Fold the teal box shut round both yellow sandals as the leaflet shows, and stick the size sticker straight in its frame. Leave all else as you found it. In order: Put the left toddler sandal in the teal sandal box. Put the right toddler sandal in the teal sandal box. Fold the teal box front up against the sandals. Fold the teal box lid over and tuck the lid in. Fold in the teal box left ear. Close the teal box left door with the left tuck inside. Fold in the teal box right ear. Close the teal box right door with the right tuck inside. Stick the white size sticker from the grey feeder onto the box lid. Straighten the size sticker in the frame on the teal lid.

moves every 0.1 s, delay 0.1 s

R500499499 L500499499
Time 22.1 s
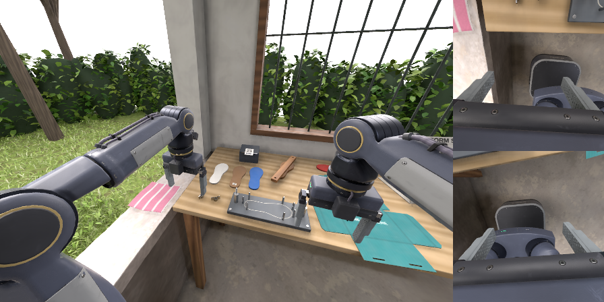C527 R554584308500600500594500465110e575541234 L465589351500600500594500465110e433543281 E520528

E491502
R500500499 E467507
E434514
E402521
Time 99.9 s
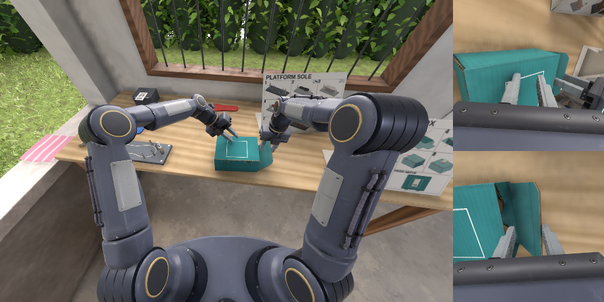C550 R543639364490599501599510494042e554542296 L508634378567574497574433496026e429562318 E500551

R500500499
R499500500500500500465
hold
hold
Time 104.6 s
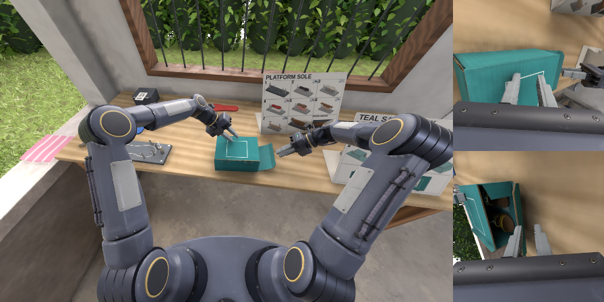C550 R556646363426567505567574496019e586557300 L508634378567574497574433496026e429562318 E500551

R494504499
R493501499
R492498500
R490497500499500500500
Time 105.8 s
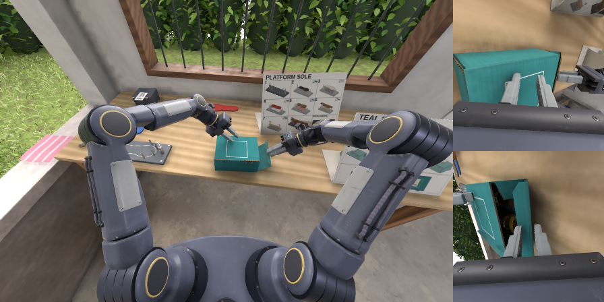C550 R545643363422562505562578496019e585557301 L508634378567574497574433496026e429563318 E500551

R484497500500500509500
R484498500500500509500
R485500500500500508500
R486501500501500507500
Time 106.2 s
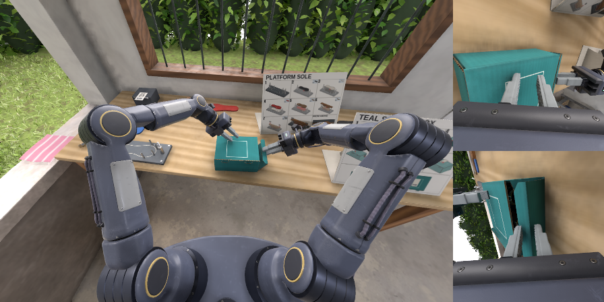C550 R539641364414551505551586497019e587560302 L508634378567574497574433496026e429563318 E500551

R487501500501500507500e500508507
R491500500500500506500
R495499499
R499499499500501501500
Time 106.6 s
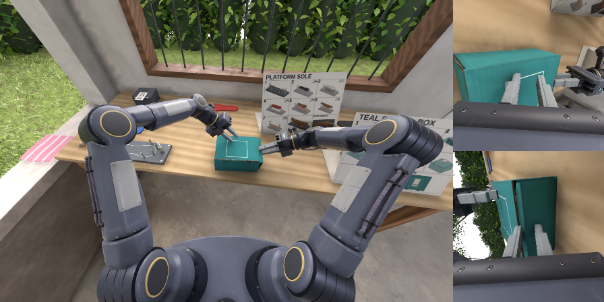C550 R535641364410543505543590498020e587562304 L508634378567574497574433496026e429562318 E500551

hold
hold
R499496500500500501503
R498492500
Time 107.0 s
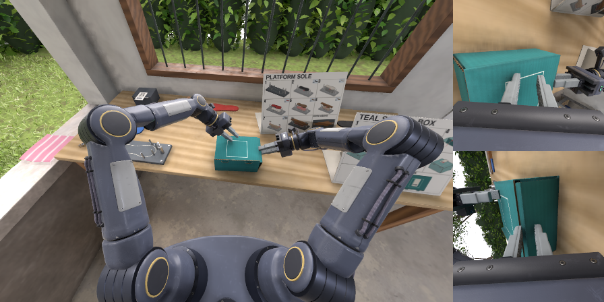C550 R535640364409542506542591497019e587561303 L508634378567574497574433496026e429562318 E500551

R495492500500500501500
R493496499
R491498499
R491499500
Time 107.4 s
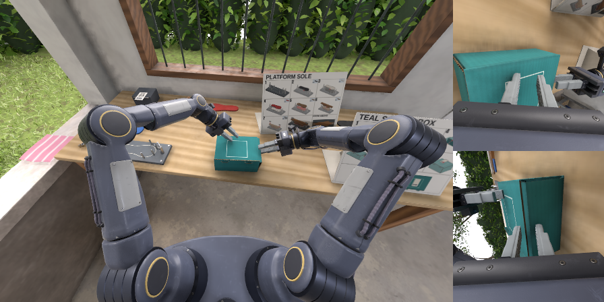C550 R534638364409541506541591497023e587560303 L507634378567574497574433496026e429562317 E500551

R493499500
hold
hold
R503497499500500501505
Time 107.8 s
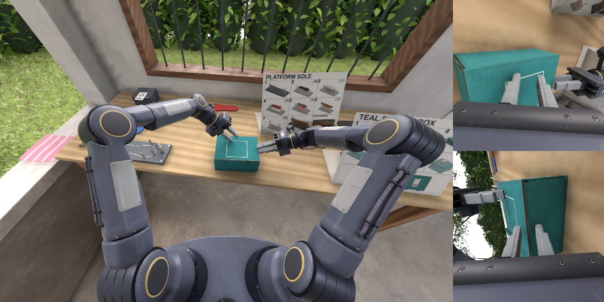C550 R533638364409541506541591497023e586560303 L507634378567574497574433496026e429562317 E500551

R509493498 L500504498499499500500
R507479500499501499500 L494489498500497500500
R499464501498502498503 L484474498501495499500
R491463502497504496500 L467471500503490498500
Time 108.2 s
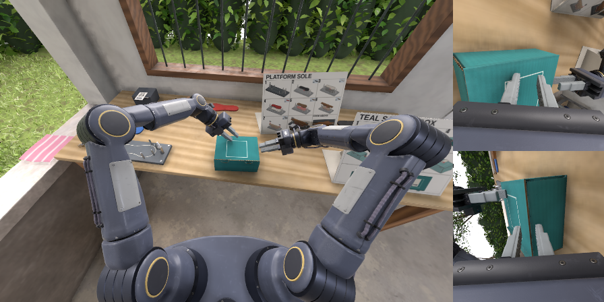C550 R535632364409542506541591496026e585556298 L506630377567574499574433498028e426559313 E500551

R487473504496507493495 L453481502503485497500
R483484506494509491500 L446487503504482497500
R481491507493510490492 L446489502504482497500
R479494509492512488500 L445489502504482497500
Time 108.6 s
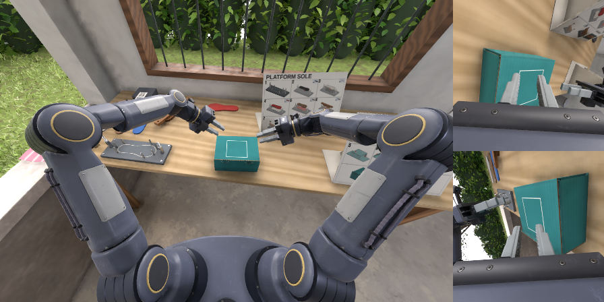C550 R529622367416552512550585484020e579547293 L486622379568571519570430511028e414551299 E500551

R481496508492512489500 L449490502504484497500
R488497504496507493500 L468493501502490499500
L490497500501496500500
R501500500500501500500
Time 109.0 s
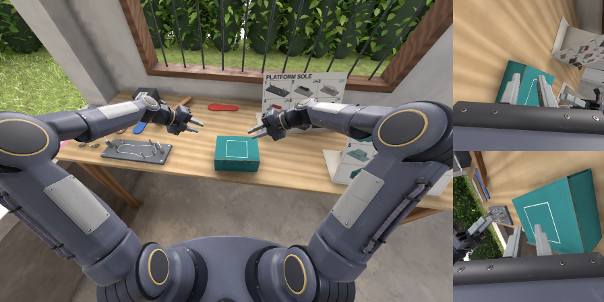C550 R523620370425564518558576470020e574544291 L469619380565568535565427521028e410547291 E500551

hold
L500499499
B500501499
B500505492
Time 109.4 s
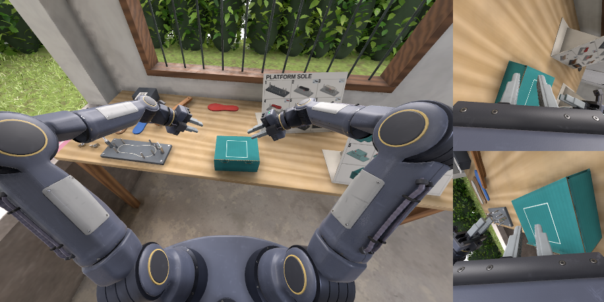C550 R523620370425564518557576469020e573544291 L468619380565568535565427521028e409547291 E500551

B499513478
B498523462
B498532449
B498538438
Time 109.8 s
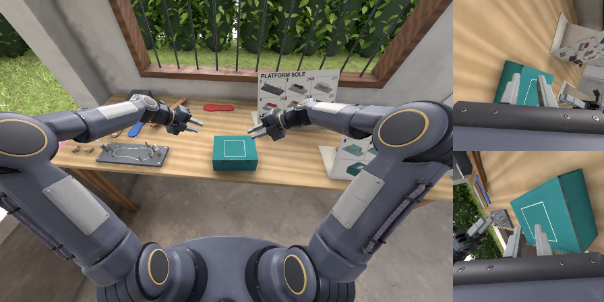C550 R522620370425564518557576469020e572544289 L468619380565568535565427521028e408547293 E500551

B498541433
B499543431
B499541433
B498537439
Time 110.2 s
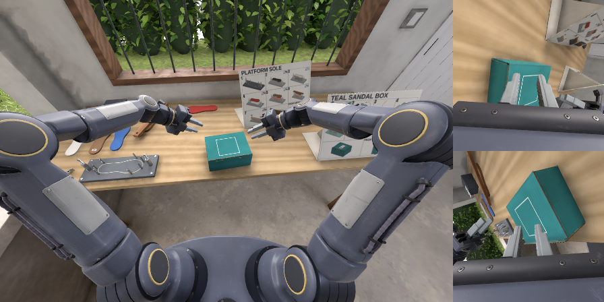C550 R523620370425564518557576469020e573544289 L469619381565568535565427521028e409547293 E500551

B498531449
B499524462
B499515475
hold
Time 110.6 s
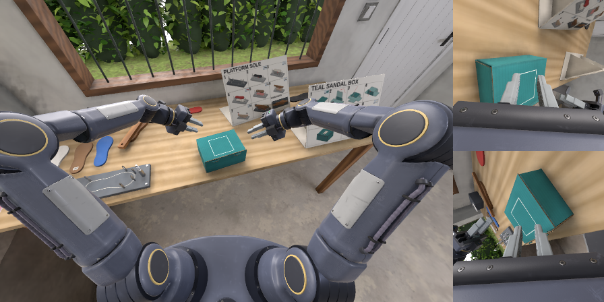C550 R523620370425564518557576469020e574544291 L469619380565568535565427521028e410547292 E500551

hold
hold
hold
hold
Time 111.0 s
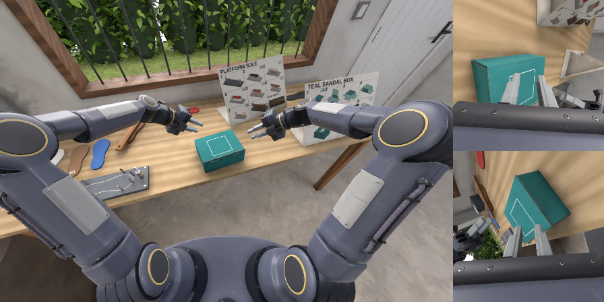C550 R523620370425564518557576469020e573544291 L468619380565568535565427521028e409547291 E500551

hold
hold
E504500
E524498
E555495
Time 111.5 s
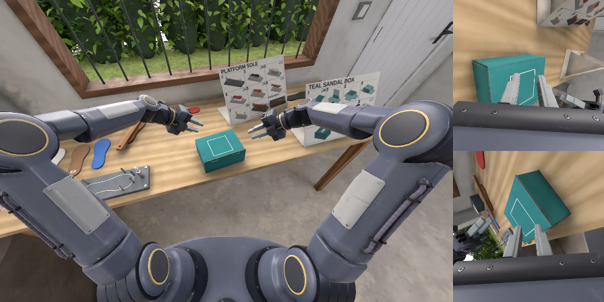C550 R526620369426564520556576468020e575544289 L473619381566568533565427520028e411547293 E501551

E584492
E599491
E593492
E568494
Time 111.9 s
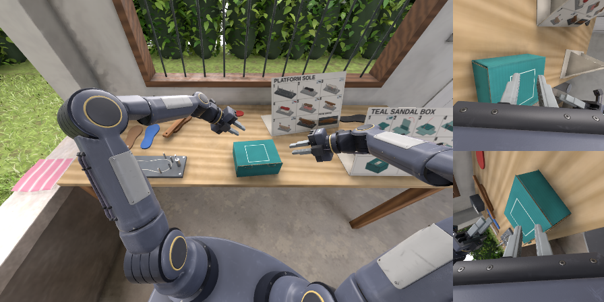C548 R576621347438564546540576449020e592545255 L531620378573568506568427494028e441548319 E523549

hold
hold
hold
hold
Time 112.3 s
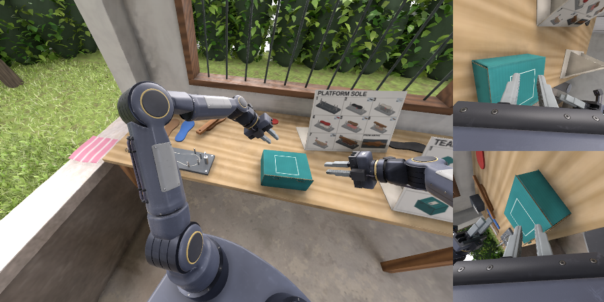C547 R591621335445564554533576444020e594545242 L550620372574568497567427485028e453548326 E531548

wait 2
R499499500 L496499501500499500500
R496500503496503498500 L481499513501493498500
R493500507493507497497 L464500526502487496500
R492500509492508496500 L455500531502484496500
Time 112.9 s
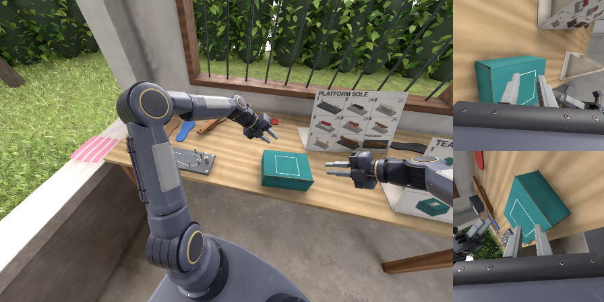C547 R589621337448567553533573440020e592544243 L544620377575566503566426489028e448548324 E531548

R493501509491508496500 L455500531502484496500
R492501509491508496500 L454500532502484496500
R492500508491508495497 L455500532502484496500
R492500508491508495500 L454500532502484496500
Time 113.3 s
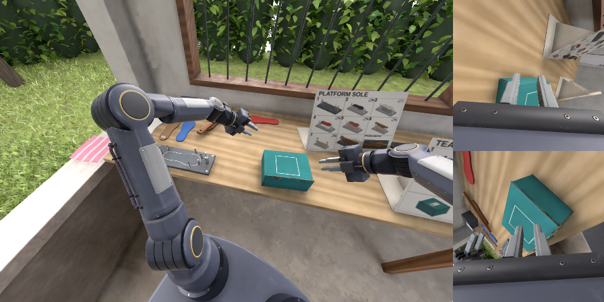C547 R586622341458576549528562427014e586542247 L525620391576561523562422503028e440547320 E531548

R492500508491508496500 L454500531502484496500
R492501508491508496500 L454500532502484496500
R493500508492508496496 L455499531502484496500
R492500508492508496500 L454499531502484496500
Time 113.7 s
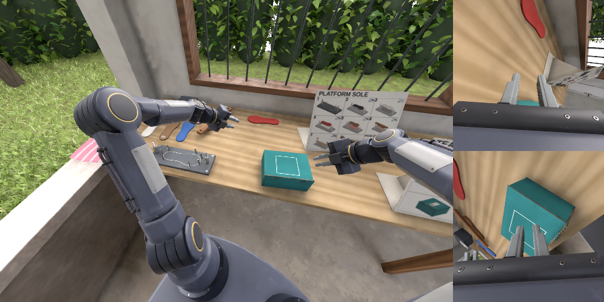C547 R583622345470586541521548415009e579541252 L502621408571555545553417517028e434549318 E531548

R492500508491508496500 L454499531502484496500
R492501507491508496500 L455500530502484496500
R493500507492508496500 L454500530502484496500
R492500507492508496500 L453499530502484496500
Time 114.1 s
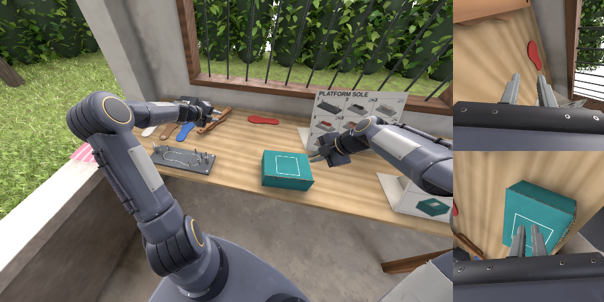C547 R580623349479592533514536408009e571542259 L484621420562550560544414525028e429552319 E531548

R492500507491507496503 L453499530502484497500
R492500507491507496503 L453500530502484496500
R493500507491508496497 L454499530502484496500
R492499507491508496500 L454499529502484496500
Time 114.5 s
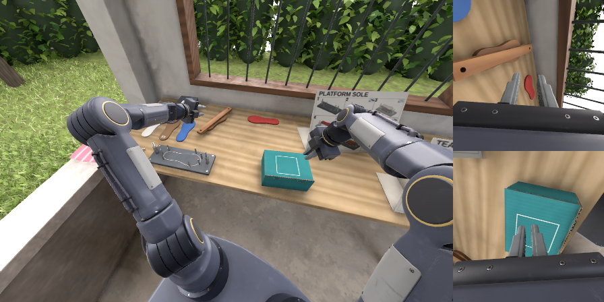C547 R576623353488597522505523403012e564545267 L464621435549545575531411533028e425558323 E531548

R492499507492508496488 L453499529502483496500
R492500507492508496500 L451499530502483496500
R492500506491508496500 L452499529502484496500
R492499506491508497500 L454499528502484497500
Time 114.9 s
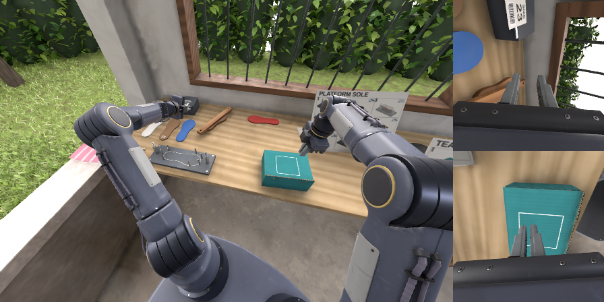C548 R573623356496599510493509401000e558551276 L443621448531540586517409537028e423564328 E531548

R493499506492507497500 L457498526502485497500
R496500503495504498500 L475498516502491498500
R499500500 L492498505
hold
